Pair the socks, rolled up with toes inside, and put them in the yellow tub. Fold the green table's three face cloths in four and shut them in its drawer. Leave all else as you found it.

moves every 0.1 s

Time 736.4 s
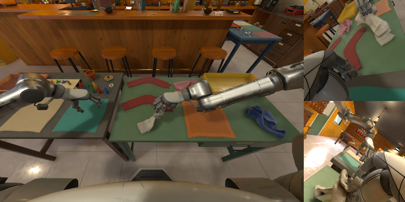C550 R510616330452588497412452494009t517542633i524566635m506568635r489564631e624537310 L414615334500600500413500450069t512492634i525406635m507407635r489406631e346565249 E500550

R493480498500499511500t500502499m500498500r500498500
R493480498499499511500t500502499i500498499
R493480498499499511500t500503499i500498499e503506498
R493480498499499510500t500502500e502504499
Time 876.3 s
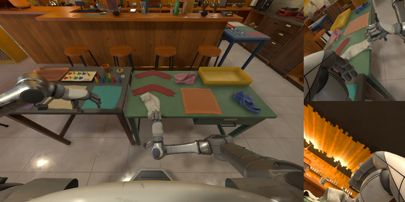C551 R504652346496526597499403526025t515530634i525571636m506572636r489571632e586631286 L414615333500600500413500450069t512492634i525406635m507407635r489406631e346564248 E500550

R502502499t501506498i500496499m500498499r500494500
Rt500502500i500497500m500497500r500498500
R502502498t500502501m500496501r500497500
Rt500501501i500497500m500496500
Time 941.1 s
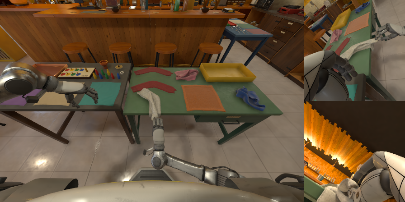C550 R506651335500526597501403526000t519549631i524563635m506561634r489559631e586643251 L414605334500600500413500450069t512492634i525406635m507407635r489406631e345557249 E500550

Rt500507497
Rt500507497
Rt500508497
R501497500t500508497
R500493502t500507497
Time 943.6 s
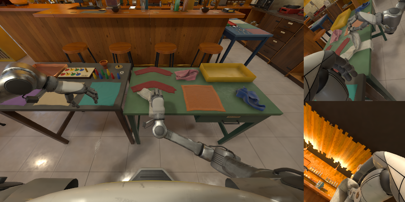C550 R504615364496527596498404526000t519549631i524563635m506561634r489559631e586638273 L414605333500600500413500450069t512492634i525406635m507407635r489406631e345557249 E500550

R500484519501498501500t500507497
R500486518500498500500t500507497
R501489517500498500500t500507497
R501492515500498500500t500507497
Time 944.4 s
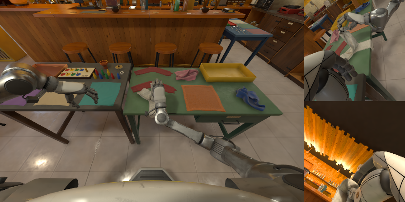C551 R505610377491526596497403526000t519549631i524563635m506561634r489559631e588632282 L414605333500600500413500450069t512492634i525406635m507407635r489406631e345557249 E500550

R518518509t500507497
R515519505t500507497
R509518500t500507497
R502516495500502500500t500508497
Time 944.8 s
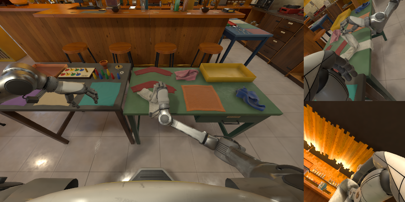C551 R510618380491526596497403526000t519549631i524563635m506561634r489559631e591631281 L414605333500600500413500450069t512492634i525406635m507407635r489406631e345557249 E500550

R498515491t500508497
R496515486500502500500t500507497
R496515482500503500500t500507497
R495515480500503500500t500507497
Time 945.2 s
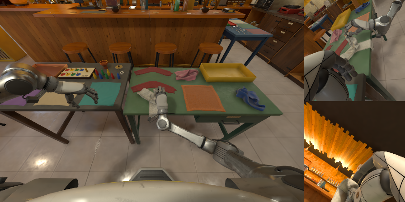C551 R509625375495526596498403526000t519549631i524563635m506561634r489559631e589635277 L414605333500600500413500450069t512492634i525406635m507407635r489406631e345557249 E500550

R494515478500502500500t500507497
R494514478500502500500t500507497
R495514478500503500500t500507497
R495514478t500508497
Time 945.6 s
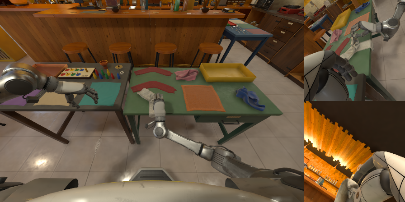C551 R507631367498526597499403526000t519549631i524563635m506561634r489559631e586638271 L414605333500600500413500450069t512492634i525406635m507407635r489406631e345557249 E500550

R496514479500502500500t500508497
R497514481t500507497
R497514481t500507497
R497513482t500507497e499503493
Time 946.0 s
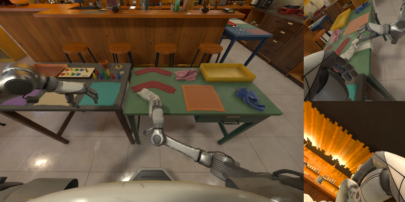C550 R505637358500526597499403526000t519549631i524563635m506561634r489559631e584641266 L414605333500600500413500450069t512492634i525406635m507407635r489406631e345557249 E500550

R497512481t500507497
R497513481t500507497
R497512480t500508497
R498512480t500508497
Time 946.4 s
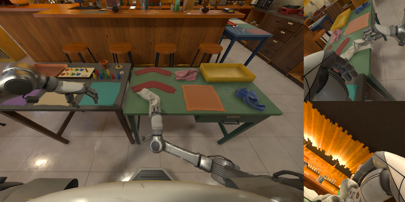C550 R503642351500526597499403526000t519549631i524563635m506561634r489559631e583642262 L414605333500600500413500450069t512492634i525406635m507407635r489406631e345557249 E500550

R498511482t500507497
R499509485t500507497
R499507488t500507497
R500505491t500507497
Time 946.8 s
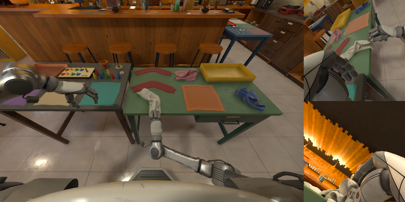C550 R502647345500526597499403526000t519549631i524563635m506561634r489559631e583643258 L414605333500600500413500450069t512492634i525406635m507407635r489406631e345557249 E500550

R500502495t500507497
Rt500508497
Rt500508497
Rt500507497
Rt500507497
Rt500507497
R501500499t500507497
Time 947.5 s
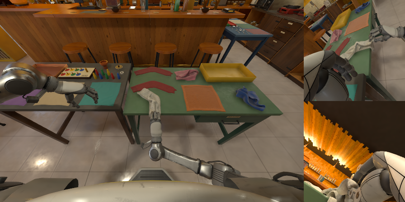C550 R502647343500526597499403526000t519549631i524563635m506561634r489559631e583643257 L414605333500600500413500450069t512492634i525406635m507407635r489406631e345557249 E500550

R501502499501500501500t500507498m500498500
R500504499502500501500t500506498
R500506499t500506498i499493498
R500507499502500500500t499500499i500495499m500499500r500502500
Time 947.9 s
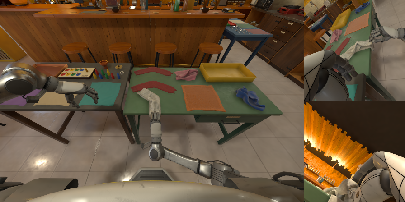C550 R502649343500524597500403524000t519549632i524563635m506561634r489559631e582643257 L414605333500600500413500450069t512492634i525406635m507407635r489406631e345557249 E500550

R500506498503500500500t498492502i500499500m500502501r500504500
R500505498t497486502i501504500m500506501r500508500
R500505498502500500500i500502501m500504501r500504500
R501503498502500501500t498490501i500505500m500505500r500505500
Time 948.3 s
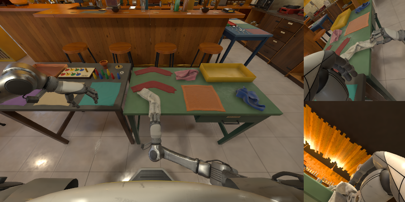C550 R502652343500521598500402521012t516537634i525565635m506565635r489566631e581644258 L414605333500600500413500450069t512492634i525406635m507407635r489406631e345557249 E500550

R501502498502500501500t499497500i500502500m500502500r500502500
R501502498501500500500t499496500i500505500m500505500r500505500
R500502497502500500500t500498500i500502500m500502500r500502500
R500501497t499495500i500505500m500505500r500505500
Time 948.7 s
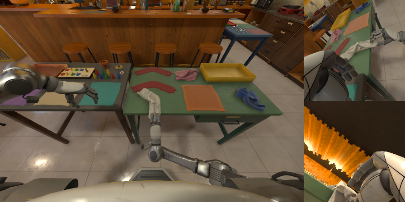C550 R502653342499518598500402518021t516532634i525569635m506570635r489570631e580644258 L414605333500600500413500450069t512492634i525406635m507407635r489406631e345557249 E500550

R501501497502500500500t500498500i500502500m500502500r500502500
R501501497t499495500i500505500m500505500r500505500
R501501496501500500500t500498500i500502500m500502500r500502500
R501501496502500500500t499495500i500505500m500505500r500505500
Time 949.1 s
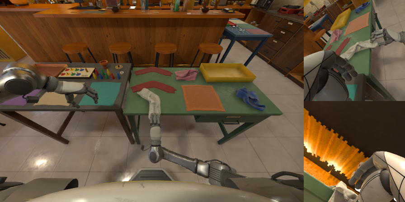C550 R502653341499516599500401516030t515528634i525574635m506574635r489574631e580644258 L414605333500600500413500450069t512492634i525406635m507407635r489406631e345557249 E500550

R501501497t500498500i500502500m500502500r500502500
R500501498502500500500t499495500i500505500m500505500r500505500
R500501498t500498500i500502500m500502500r500502500
R501502498502500500500t499495500i500505500m500504500r500505500
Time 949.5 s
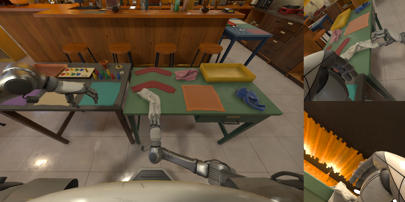C550 R502654341499514599500401514038t514524634i525578635m506578635r489579631e579644258 L414605333500600500413500450069t512492634i525406635m507407635r489406631e345557249 E500550

R501502498t500498500i500502500m500502500r500502500
R501502498502500500500t499495500i500505500m500505500r500505500
R500501498502500500500t500498500i500501500m500502500r500501500
R500501498502500500500t499495500i500504500m500504500r500504500
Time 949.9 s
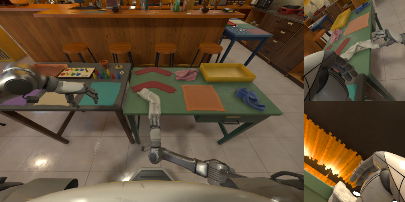C550 R502655340499511599500401511047t513520634i525582635m506583635r489583631e578644259 L414605333500600500413500450069t512492634i525406635m507407635r489406631e345557249 E500550

R500502498t500498500i500502500m500501500r500502500
R501502498502500500500t499495500i500505500m500504500r500505500
R501502498t500499500i500502500m500502500r500502500
R501502498502500501500t499496500i500504500m500505500r500504500
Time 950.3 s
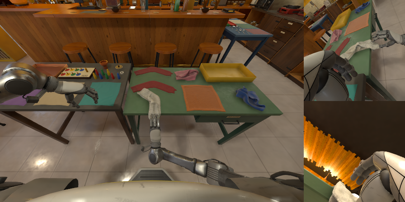C550 R501656340499509600500400509054t513516634i525586635m507586635r489587631e577644259 L414605333500600500413500450069t512492634i525406635m507407635r489406631e345557249 E500550

R501502498502500500500t500498500i500501500m500502500r500501500
R500502498502500500500t499495500i500504500m500504500r500504500
R500502499502500500500t500498500i500501500m500501500r500501500
R501502499t499496500i500505500m500504500r500505500
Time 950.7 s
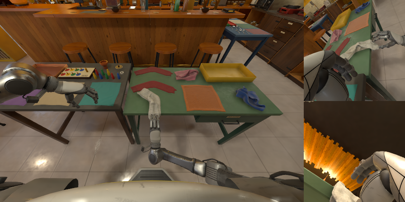C550 R501657339499506600500400506061t512512634i525589635m507590635r489590631e576644260 L414605333500600500413500450069t512492634i525406635m507407635r489406631e345557249 E500550

R501502499501500500500t500499500i500502500m500502500r500502500
R500502498502500500500t499496500i500505500m500505500r500505500
R500502498t500498500i500501500m500501500r500501500
Rt499495500i500504500m500504500r500504500
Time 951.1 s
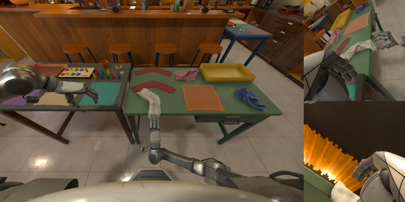C550 R501658339499504600500400504069t512509634i525593635m507594635r489594631e575644260 L414605333500600500413500450069t512492634i525406635m507407635r489406631e345557249 E500550

R501500499t499493500i500506500m500506500r500506500
Rt499491500i500510500m500510500r500510500
Rt498490500i500510500m500511500r500511500
Ri500507500m500507500r500507500
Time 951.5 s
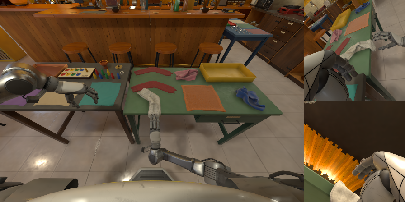C550 R501658339499504600500400504088t510499634i525603635m507603635r489604631e575644260 L414605333500600500413500450069t512492634i525406635m507407635r489406631e345557249 E500550

hold
hold
hold
hold
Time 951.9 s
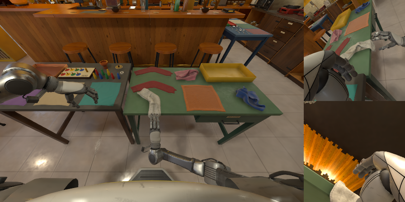C550 R501658339499504600500400504095t510495634i525607635m507606635r489607631e575644260 L414605333500600500413500450069t512492634i525406635m507407635r489406631e345557249 E500550

hold
hold
hold
hold
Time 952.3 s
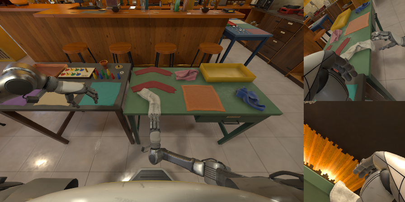C550 R501658339499504600500400504095t510495634i525607635m507606635r489607631e575644260 L414605333500600500413500450069t512492634i525406635m507407635r489406631e345557249 E500550

hold
hold
hold
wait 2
R501499503
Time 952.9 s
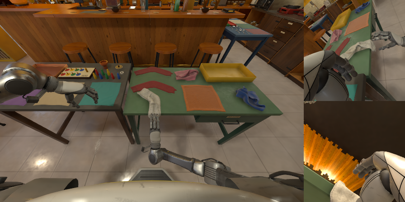C550 R501658339499504600500400504095t510495634i525607635m507606635r489607631e575644260 L414605333500600500413500450069t512492634i525406635m507407635r489406631e345557249 E500550

R501499507501500500500
R500499511
R501500514501500500500
R501499517t500503500i500498500m500499500
